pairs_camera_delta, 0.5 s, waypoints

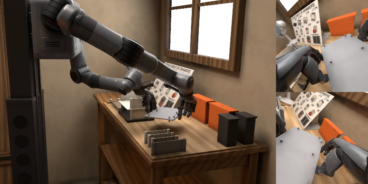R 223 114 1470, -15 94 31, 59 -16 79, 50, tips 17 13 123, 27 80 124, 6 80 124, -13 40 67. L 66 99 1557, 17 98 13, -38 18 -90, 50, tips 17 -13 123, 27 -80 124, 6 -80 124, -13 -40 67. Base. Camera 1262, 1 -98 -21

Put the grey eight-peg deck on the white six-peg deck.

R: position x=-5 y=+51 z=+15 rotation rx=+0.2 ry=-0.3 rz=-0.1 grip=-1 thumb thumb_x=+3 thumb_y=+0 thumb_z=+1 index index_x=+0 index_y=+0 index_z=+1 middle middle_x=+0 middle_y=+0 middle_z=+0 ring ring_x=+0 ring_y=+0 ring_z=+0 | L: position x=+2 y=+51 z=+9 rotation rx=-0.4 ry=+0.6 rz=-0.3 grip=-1 thumb thumb_x=+3 thumb_y=+0 thumb_z=+1 index index_x=+0 index_y=+2 index_z=+0 middle middle_x=+0 middle_y=+0 middle_z=+0 ring ring_x=+0 ring_y=+0 ring_z=+0 | base forward=+0 left=+0 turn_left=+0.0
